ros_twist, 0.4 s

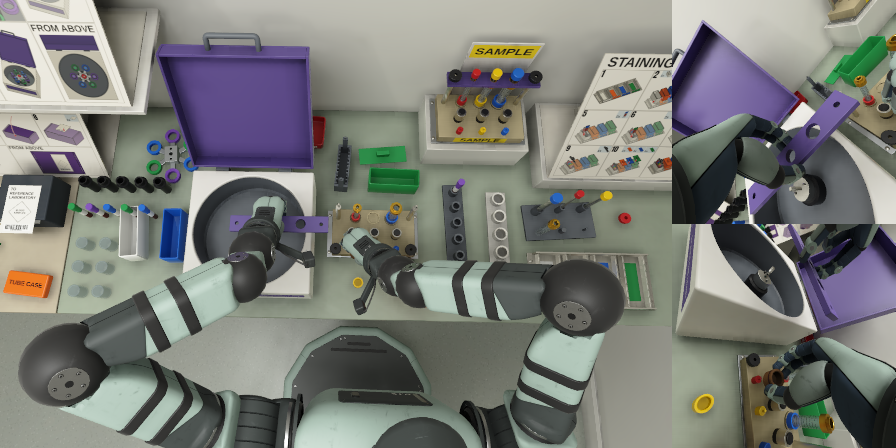R 399 46 121, 3 -3 -100, 75 66 0, 17, tips 13 23 104, 20 54 105, 5 53 105, -8 36 47. L 437 202 203, -1 -1 -100, -100 -2 1, 27, tips 12 -18 104, 19 -58 105, 5 -58 106, -8 -36 46. Base. Camera 228 81 1036, 25 1 -97, 4 -100 0

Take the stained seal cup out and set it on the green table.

right_twist: {linear: {x: -0.170, y: 0.070, z: -0.126}, angular: {x: 0.00, y: 0.01, z: 0.15}}
right_gripper: {position: 0.002}
right_thumb: {thumb_x: 0.000, thumb_y: 0.000, thumb_z: 0.000}
right_index: {index_x: 0.000, index_y: 0.000, index_z: 0.000}
right_middle: {middle_x: 0.000, middle_y: 0.000, middle_z: 0.000}
right_ring: {ring_x: 0.000, ring_y: 0.000, ring_z: 0.000}
left_twist: {linear: {x: 0.000, y: 0.001, z: 0.000}, angular: {x: 0.00, y: 0.00, z: 0.00}}
left_gripper: {position: 0.012}
left_thumb: {thumb_x: 0.000, thumb_y: 0.000, thumb_z: 0.000}
left_index: {index_x: 0.000, index_y: 0.000, index_z: 0.000}
left_middle: {middle_x: 0.000, middle_y: 0.000, middle_z: 0.000}
left_ring: {ring_x: 0.000, ring_y: 0.000, ring_z: 0.000}
cmd_vel: {linear: {x: 0.000, y: 0.000}, angular: {z: 0.000}}
